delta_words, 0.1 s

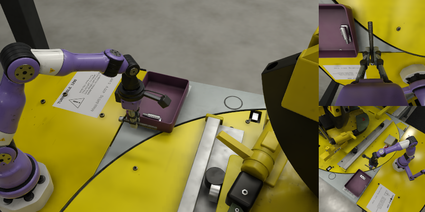R -83 756 608, 0 100 -1, -28 -1 -96, 8. Camera 850, -1 75 66, 100 2 0

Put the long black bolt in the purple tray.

R right 21 away 50 tipaway 1 close 7
